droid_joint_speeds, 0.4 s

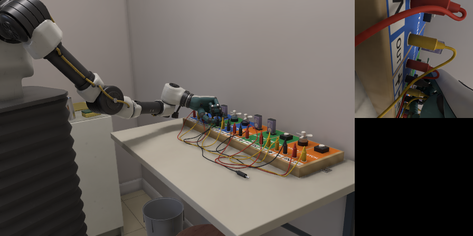R joints 34 4 45 -68 -65 24, 557 -438 908, -32 -82 -48, 92 -38 4, 0, tips 16 36 106, 18 56 108, 6 45 63, -10 43 56, -22 42 51. Torso joints 412. Base. Camera -428 -1030 1261, 75 60 -28, 62 -79 -5

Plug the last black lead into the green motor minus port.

[0.01, 0.00, -0.04, -0.01, 0.01, 0.02, 1.00, 0.002, 0.007, -0.005, 0.001, -0.004, -0.004, 0.000, 0.000, 0.000, 0.000, 0.000, 0.000, 0.000, 0.000, 0.000, 0.000, 0.000, 0.000, 0.000]
